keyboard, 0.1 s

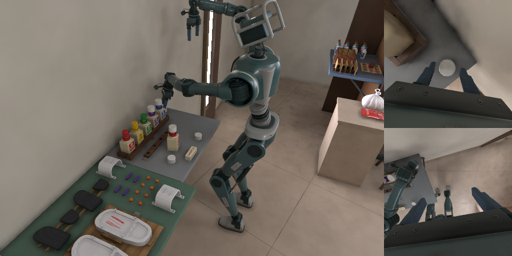R 13 522 1763, 0 100 0, 42 0 91, 110. L -187 936 1582, -25 97 -6, -24 0 97, 59. Base. Camera 985, 1 58 81, 100 -1 0

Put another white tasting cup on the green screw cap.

L> f8 j1
